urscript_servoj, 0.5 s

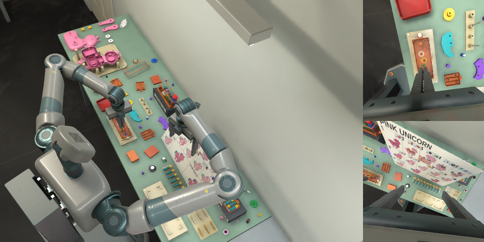R joints 115 34 -88 111 -65 97 -101, 505 -132 1112, 0 0 -100, 0 -100 0, 128. L joints 97 58 -104 132 87 -82 -32, 450 280 869, 0 0 -100, 96 -27 0, 3. Torso joints 644. Base. Camera -99 -673 2421, 43 39 -81, 72 -70 4
servoj([2.0076, 0.5971, -1.5402, 1.9396, -1.1333, 1.6924, -1.7660]) # right
rq_move(0) # right
servoj([1.6922, 1.0198, -1.8187, 2.3040, 1.5198, -1.4230, -0.5595]) # left
rq_move(248) # left
set_torso([0.644])
set_base([0.000, 0.000, 0.0000])

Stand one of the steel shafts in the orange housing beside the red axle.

servoj([1.6680, 1.0190, -1.8284, 2.3029, 1.4899, -1.4089, -0.5557]) # left
rq_move(254) # left
